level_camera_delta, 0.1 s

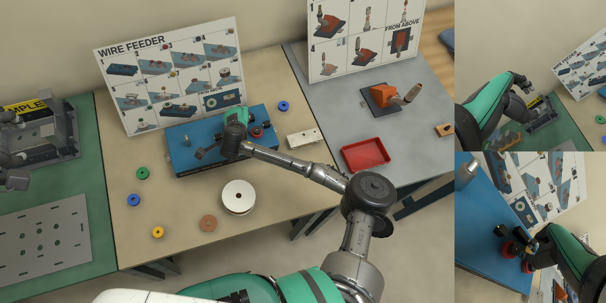R 19 900 491, 38 90 20, -29 -9 95, 1, tips 15 36 124, 16 58 125, 7 45 63, -10 43 56, -22 41 51. L -408 542 274, -7 93 36, 18 37 -91, 43, tips 15 -18 124, 24 -76 126, 6 -76 126, -10 -40 66, -22 -39 60. Camera 986, -3 91 41, 100 3 0

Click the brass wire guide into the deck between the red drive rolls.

R500505500500500500499t503523491i505476490r500500500l500500500 L500500500500500500501t500500500i500499500m500500500r500500500l500500500
